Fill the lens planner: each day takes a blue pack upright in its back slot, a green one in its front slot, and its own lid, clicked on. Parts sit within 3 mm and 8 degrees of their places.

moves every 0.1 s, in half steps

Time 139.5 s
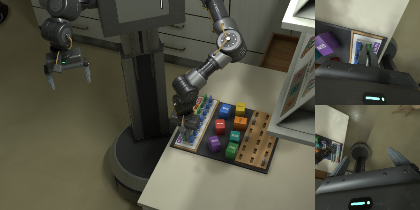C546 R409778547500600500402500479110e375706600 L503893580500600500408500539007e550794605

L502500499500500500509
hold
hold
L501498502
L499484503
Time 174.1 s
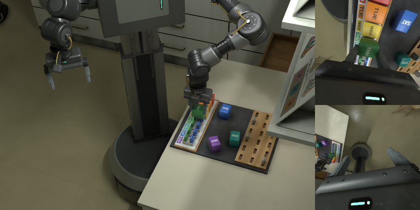C546 R408778547500600500402500479110e375706601 L518882605499600503592502461051e569779609

L502540495511500503500
L501530497
L498516501
L497504506
L496502509
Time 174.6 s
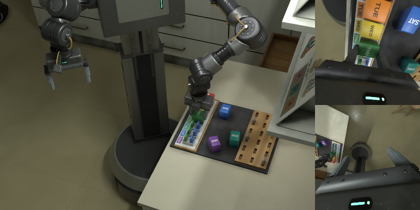C546 R409778547500600500402500479110e375706600 L518888605498600508592505461051e568784609

L498504505
L498506504497500499500
L499514503490500499500
L499520503486500499500
L501522502490500499500
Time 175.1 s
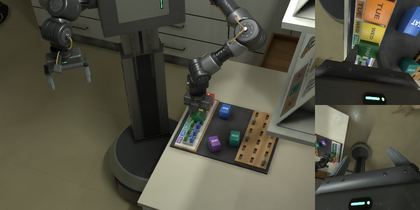C546 R409778547500600500402500479110e375706600 L518891606500600502592501461051e568786609

L500520500
hold
L499512498
hold
hold
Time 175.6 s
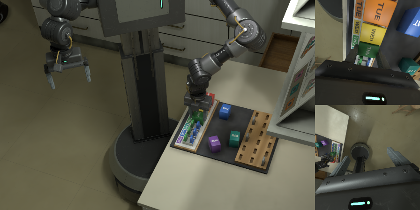C546 R409778548500600500402500479110e375706600 L518892606500600500592500461051e568787610

L499504498
L499496498
L499494498
hold
hold
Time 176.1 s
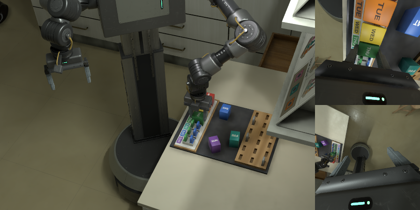C546 R409778547500600500402500479110e375706600 L518892606500600500592500460051e568787610

L497498499
L499500498500500500510
L499500498
hold
hold
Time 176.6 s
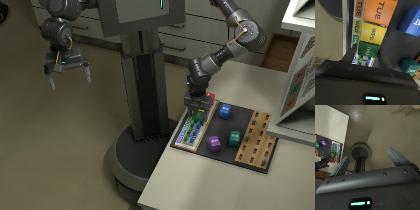C546 R409778547500600500402500479110e375706600 L518892605500600500592500460061e567787610

L501498502
L501484502
L501466502
L503456498500504500500
L508454493500508500500
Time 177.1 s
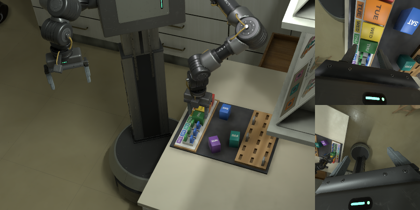C546 R409778547500600500402500479110e375706600 L518886606500600500591500459061e569783609

L521468481500524500500
L538486469500542500500
L554496458500560500500e525472511
L565500449500574500500e532476516
L570500444500578500500e538496522
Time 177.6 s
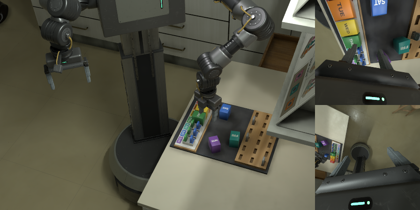C546 R409778547500600500402500479110e375705600 L529882596500600500565500424061e575775612

L572500445500578500500
L571500446500578500500e530496520
L570502444500578500500e519500512
L562516451500572500500e513514511
L553528456498562501500e505526504
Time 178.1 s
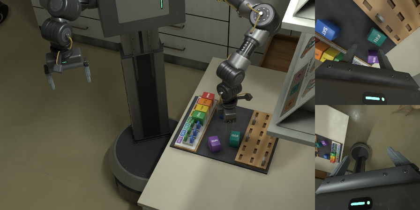C546 R409778547500600500402500479110e375706600 L547883583500600500506500400061e582776616

L536532470500544500500e495524498
L522526483500526500500
L509514492499512498500
hold
L500498500
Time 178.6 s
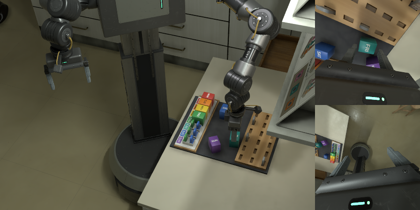C546 R409778547500600500402500479110e375706600 L554889577500600500477500403061e581780616

hold
hold
hold
L500508500
L500518500500502500500
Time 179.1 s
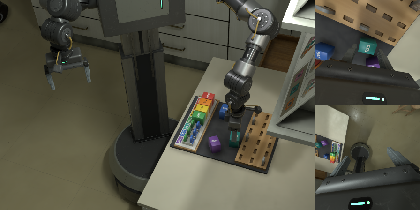C546 R409778547500600500402500479110e375706600 L554890577500600500477500403061e581780616

L498526501
L498526501
L500522500
L500514500
hold
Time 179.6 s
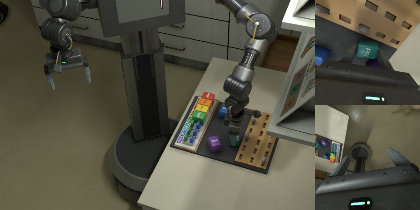C546 R409778547500600500402500479110e375706600 L554895577500600500476500403061e579784615

L501502502
L500500500500500500479
hold
hold
hold
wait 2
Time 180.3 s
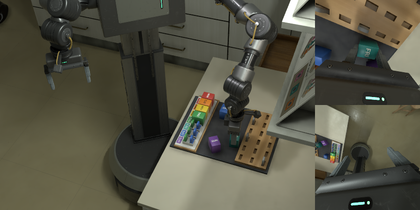C546 R409778547500600500402500479110e375706600 L554895577500600500476500403051e579785615

L500482500
L501462502
L498442501500496500500
L493430504500492500500
L477438513500478500500
